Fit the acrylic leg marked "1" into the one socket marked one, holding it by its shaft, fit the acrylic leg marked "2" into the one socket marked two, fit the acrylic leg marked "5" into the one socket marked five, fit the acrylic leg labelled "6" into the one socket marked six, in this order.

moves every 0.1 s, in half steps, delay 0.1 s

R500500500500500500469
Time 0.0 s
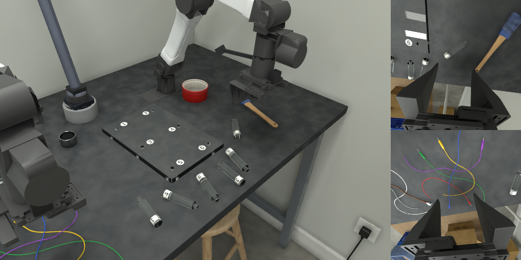C536 R436621347501600500571500571075 L542622452500600500571500571075

R523502508496502498500
R556508522492504497500
R589514539487506493500
R611518557485508491500
R622522574483508487500
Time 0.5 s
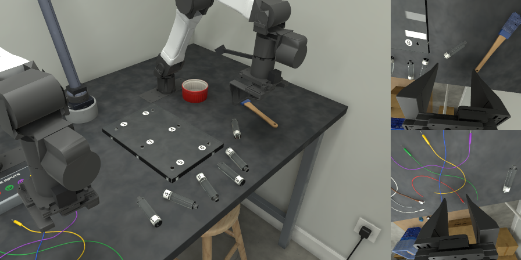C536 R451623354504600493573502568044 L542622452500600500571500571075

R623526586485508485500
R614530589487508485500
R593536585491508487500
R572544570493506489500
R551552556495504490500
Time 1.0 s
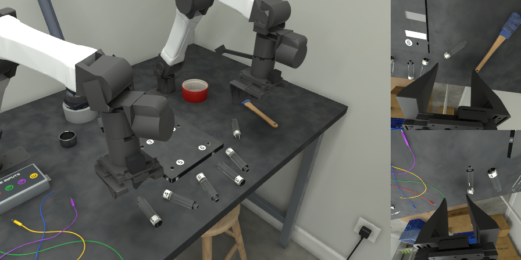C536 R474629371514598483577500564044 L542622452500600500571500571075

R529544536
R513526517
hold
hold
R500504498
R502520500500502498500
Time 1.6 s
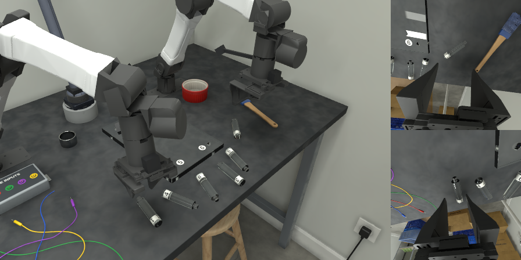C536 R479636378517597482578498563044 L542622452500600500571500571075

R506536502
R506546500
R506548498502500498500
R504544498
R504536500500500498460
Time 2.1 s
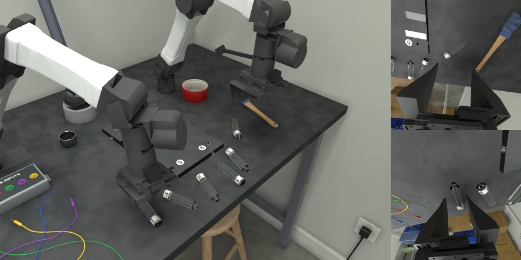C536 R480643378518597482578497563044 L542622452500600500571500571075

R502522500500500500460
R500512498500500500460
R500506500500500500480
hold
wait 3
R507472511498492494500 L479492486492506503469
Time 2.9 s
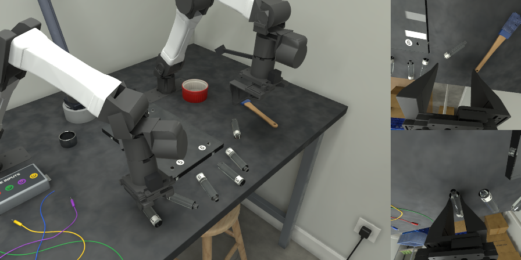C536 R480648378519597482578496563019 L542622452500600500571500571075

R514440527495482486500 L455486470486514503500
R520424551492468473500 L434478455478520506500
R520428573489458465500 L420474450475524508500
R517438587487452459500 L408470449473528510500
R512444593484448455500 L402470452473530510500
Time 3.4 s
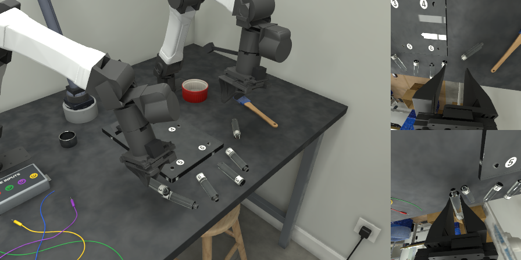C536 R484633390543589483557487581019 L526617443493598484581515557044

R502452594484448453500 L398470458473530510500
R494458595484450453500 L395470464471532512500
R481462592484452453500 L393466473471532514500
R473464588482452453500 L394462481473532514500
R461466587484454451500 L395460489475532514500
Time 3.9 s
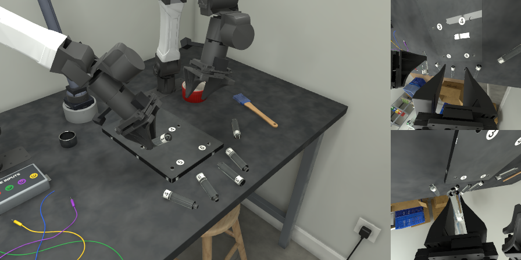C536 R482624412576564498515486598019 L502610435477591466589534530044

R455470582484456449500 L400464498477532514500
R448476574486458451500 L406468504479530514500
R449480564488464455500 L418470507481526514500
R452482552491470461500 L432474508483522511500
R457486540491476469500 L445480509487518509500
